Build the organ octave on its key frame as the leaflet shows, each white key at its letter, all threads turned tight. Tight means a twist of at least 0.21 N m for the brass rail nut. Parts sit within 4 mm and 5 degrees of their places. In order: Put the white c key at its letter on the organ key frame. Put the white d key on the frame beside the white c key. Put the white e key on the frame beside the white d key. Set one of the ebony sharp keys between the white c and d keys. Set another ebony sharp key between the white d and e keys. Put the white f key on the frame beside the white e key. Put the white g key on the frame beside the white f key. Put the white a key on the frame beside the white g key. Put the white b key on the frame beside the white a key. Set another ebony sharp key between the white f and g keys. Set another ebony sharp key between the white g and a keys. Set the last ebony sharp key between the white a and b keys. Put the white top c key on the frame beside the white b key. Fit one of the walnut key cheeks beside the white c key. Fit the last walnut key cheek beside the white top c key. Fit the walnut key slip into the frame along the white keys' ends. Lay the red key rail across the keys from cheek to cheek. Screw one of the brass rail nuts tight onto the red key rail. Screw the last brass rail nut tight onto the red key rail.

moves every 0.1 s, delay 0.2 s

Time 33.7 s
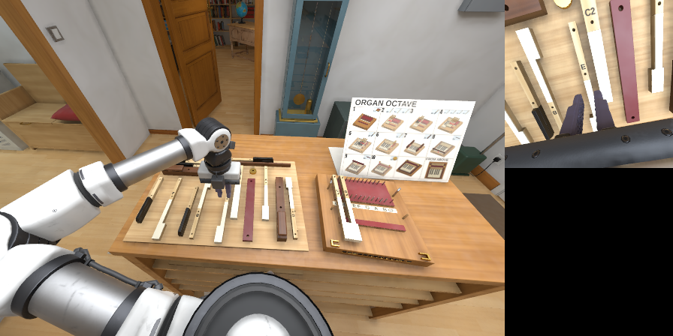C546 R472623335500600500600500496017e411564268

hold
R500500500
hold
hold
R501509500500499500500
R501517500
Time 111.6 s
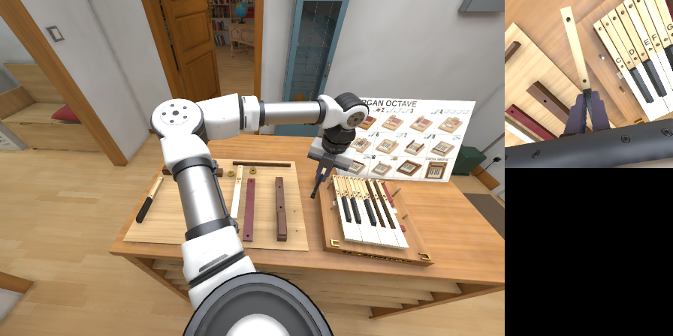C546 R553611343500600501588500453010e464551324

R558501479500485499500
R556503480500486500500
R546505484500489500500
R530507489500493499500
R516507495500496499500
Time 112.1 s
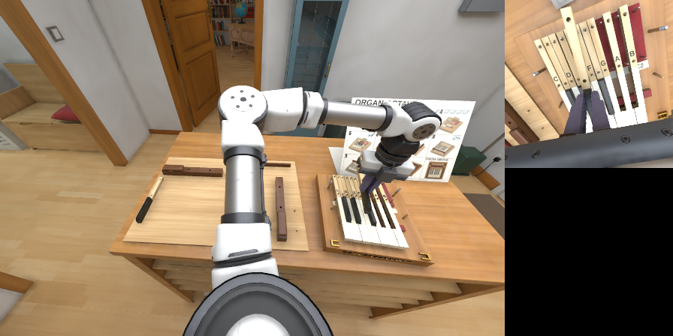C546 R584612332500600500598500478010e494548329

R508505498
R505503499500499500500
hold
hold
hold
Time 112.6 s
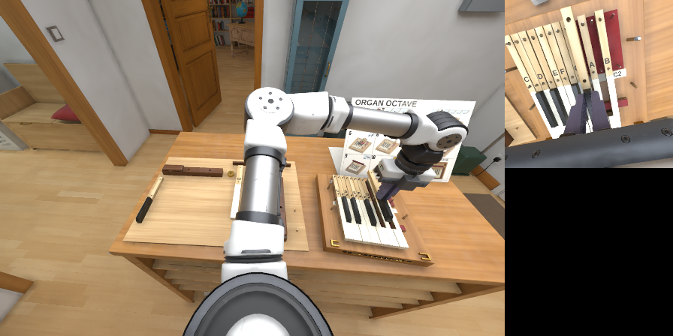C546 R593615329500600500599500486010e503549329

hold
R500506500500499500500
R500512500
R500514500
R500511500
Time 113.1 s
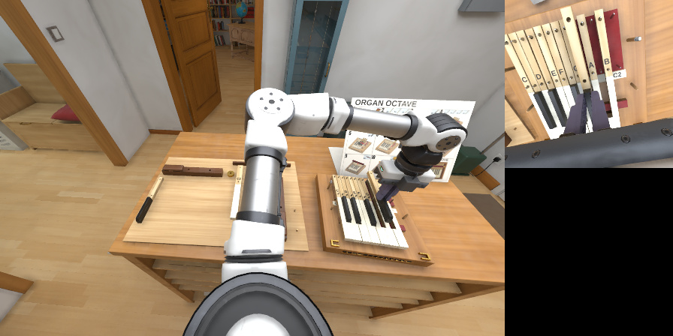C546 R594617329500600500599500487010e503550330

R500509500
R500509500
R500511500
R500511500
R500507500
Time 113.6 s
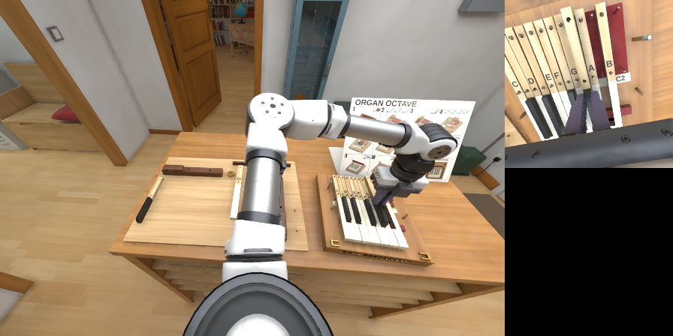C546 R594622329500600500599500487010e503552330

hold
hold
R500500500500500500510
R500500500500500500507
hold
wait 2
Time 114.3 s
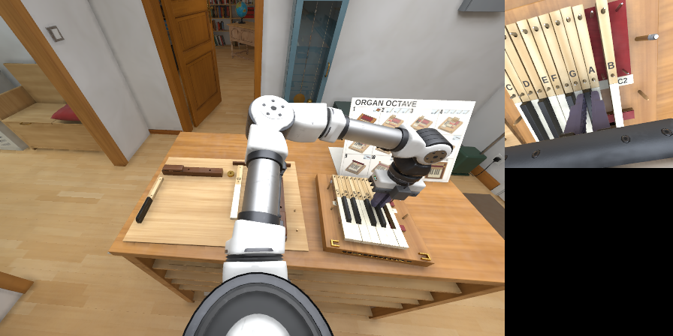C546 R594625329500600500599500487010e504554331

hold
R500498500
R500489500
R498479500500500500503
R487475501e485490498
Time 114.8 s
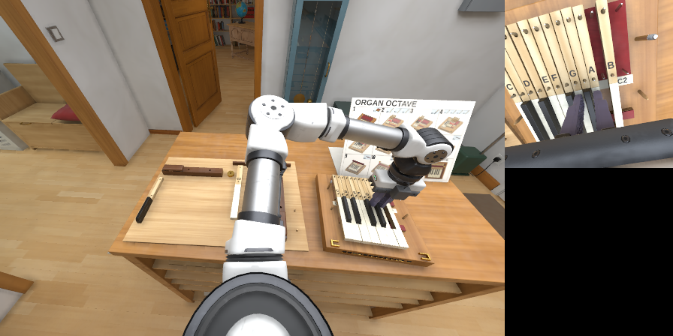C546 R594624329500600500599500487017e504554331

R474478501e472493499
R457486502500499500500e456506502
R445494503e444509499
R438499504500499500500e438505493
R436500503e437502487
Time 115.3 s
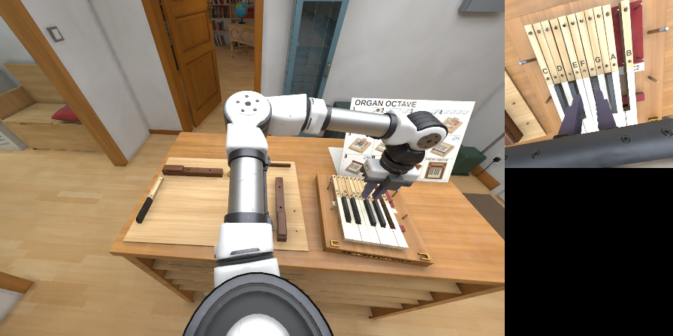C546 R580614329501600501599500487020e493551330

R435499502500499500500
R435500502
R435501503499499501500
R436501503499499501500
R436500503
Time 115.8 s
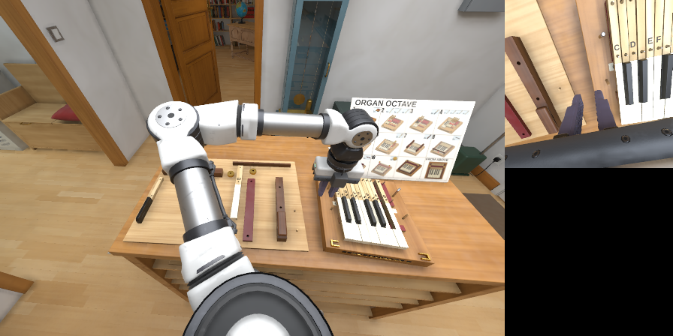C546 R547614331501600501599499489020e460553322

R435500503500499501500
R435500503e450511455
R436500503500499500500
R436500503e461505448
R436500503500499501500e467501447
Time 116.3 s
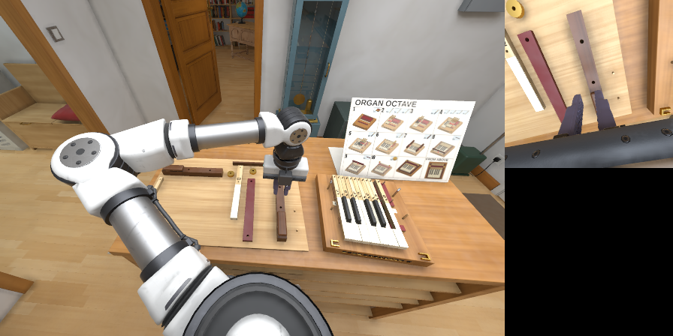C546 R517614332500600501600500490020e431556302

R436500503
R436500503500499501500
R436500504
R436500503500499501500
R436500503
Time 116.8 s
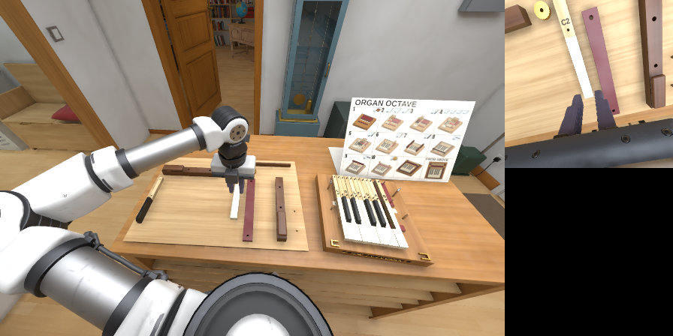C546 R480614334500600501600500492020e414560275

R436500504500499500500
R436500504500498500500
R436500503
R436500503500499501500
R436501504
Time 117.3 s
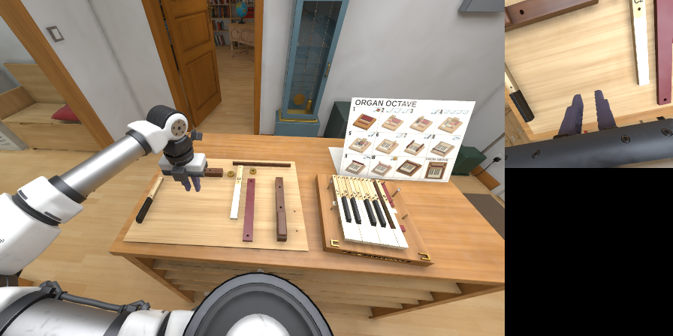C546 R446614335501600501600499494020e408565255

R436502504500499501500
R439505503
R448514503500499501500
R459523503e498516500
R475527503
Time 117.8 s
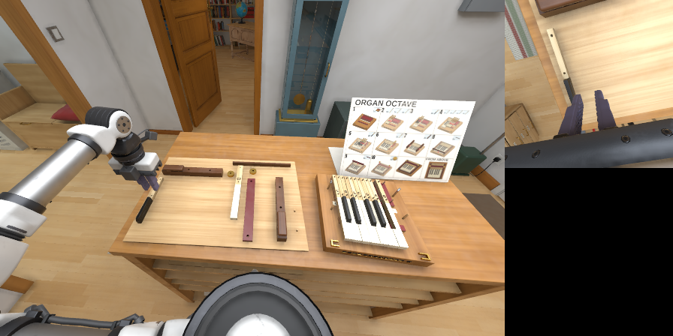C546 R414615337500600501600500495020e407567247

R488525501
R497515501
hold
hold
hold
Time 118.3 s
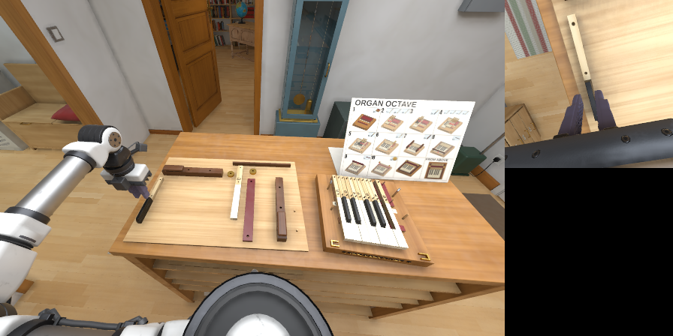C546 R404626337499600501600501496020e406574246

R500508500
R501517501
R501521501
R501519501500500500480
R500511500
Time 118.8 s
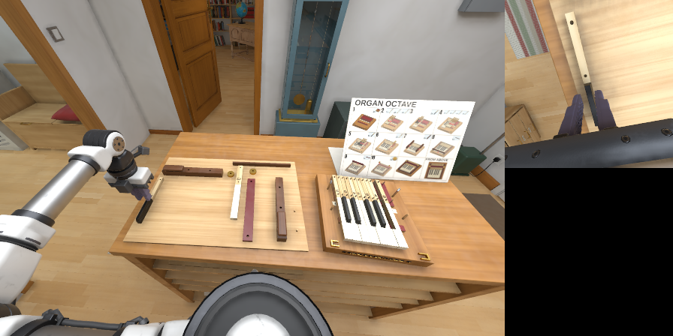C546 R404631338499600501600501496020e406576247

R500504500
hold
hold
hold
R500498500
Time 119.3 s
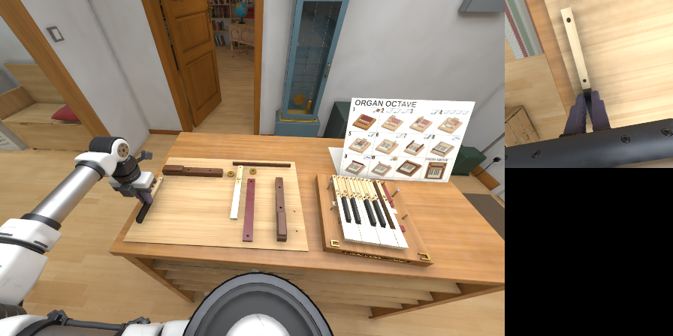C546 R404635338499600501600501496009e406578247

R500489500
R500478500
R501468499
R503463499
R513462499
R525465499
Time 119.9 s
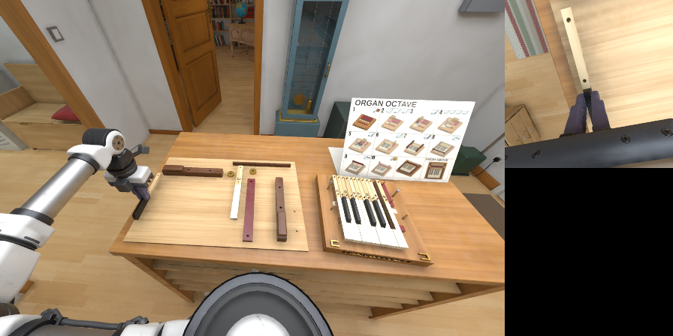C546 R404627338499600501600501496009e406574247

R541475498
R553486497500501500500
R561496497
R563499497500501499500
R564500496e502498517
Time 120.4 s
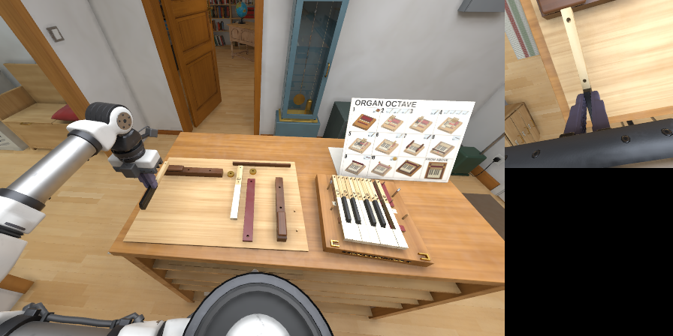C546 R420612337499600501600501495009e407566247

R565500496500501499500
R565500496
R564500497500501499500
R564501497
R564501497500501499500
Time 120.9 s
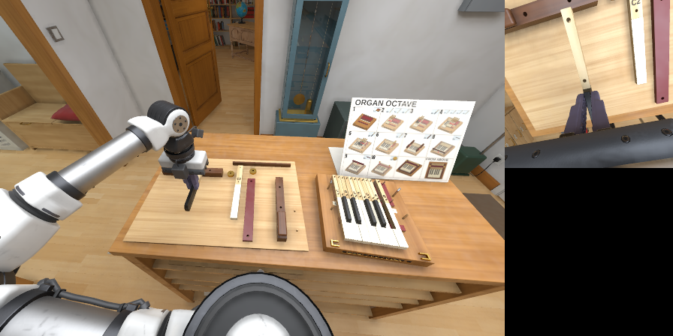C546 R450611335499600501600501494009e409563256

R564500496
R564500497500501499500
R564500497
R564500497500502499500e529491551
R564500496e534492551
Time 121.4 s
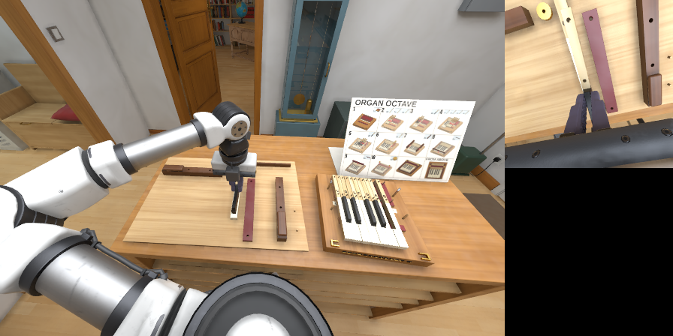C546 R487612333500600501600500492009e416557277

R564500496
R563500497500501500500
R564500497
R564500497
R564499497500501499500e553505541
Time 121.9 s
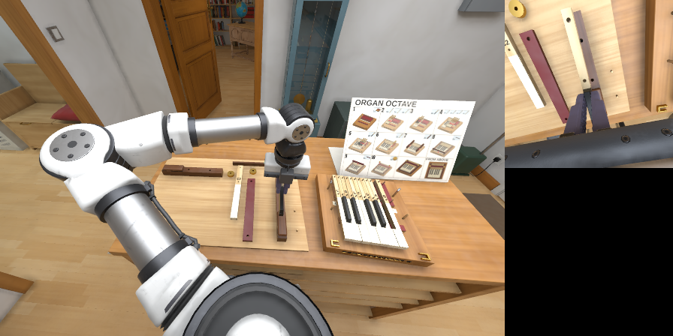C546 R521612332500600501600500490009e434551303

R563499497e554515539
R564500497500501499500e558511533
R564501497500501500500e561501525
R564500497e563499519
R564500497500501499500
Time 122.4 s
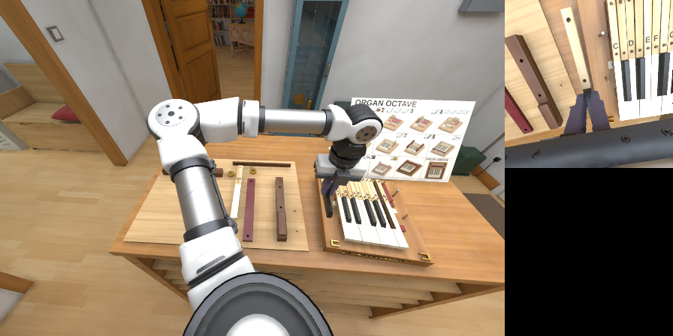C546 R554611330500600500599500489009e464552324

R563501497
R561502497501501499500
R555504497501501500500
R540506499
R524508500
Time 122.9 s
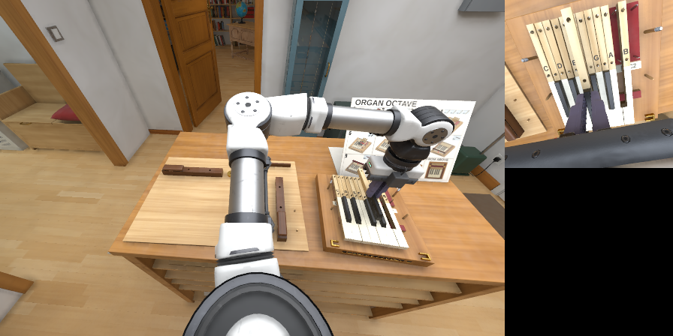C546 R587612328500600500599500487009e496552330

R511506501
R506504500
R503502501
hold
hold
